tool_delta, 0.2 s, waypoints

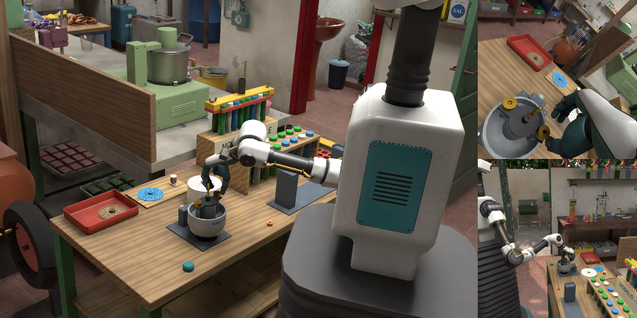R -25 738 1331, -1 100 0, -81 -1 58, 31, tips 15 23 125, 23 69 125, 6 68 125, -10 40 66, -21 39 60. Base. Camera 881, 3 43 90, 100 -6 0

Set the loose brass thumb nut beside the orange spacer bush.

R507517500500500500498t500502499m500500500r500500500l500500500 B500500500
